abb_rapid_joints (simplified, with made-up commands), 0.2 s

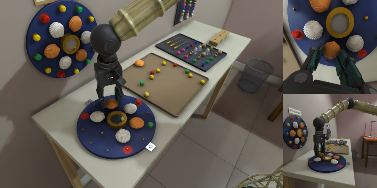R joints 109 10 45 75 -55 -58 -86, 877 -1 42, 0 1 -100, 74 68 0, 45. Torso joints 626. Base. Camera 630 418 523, 21 -70 -69, -93 -35 6
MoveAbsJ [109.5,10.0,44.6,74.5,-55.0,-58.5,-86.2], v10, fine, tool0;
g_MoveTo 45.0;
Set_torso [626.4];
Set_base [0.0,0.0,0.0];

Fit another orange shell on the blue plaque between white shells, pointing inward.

MoveAbsJ [109.1,9.9,44.3,74.3,-55.0,-58.0,-85.8], v40, fine, tool0;
g_MoveTo 35.7;
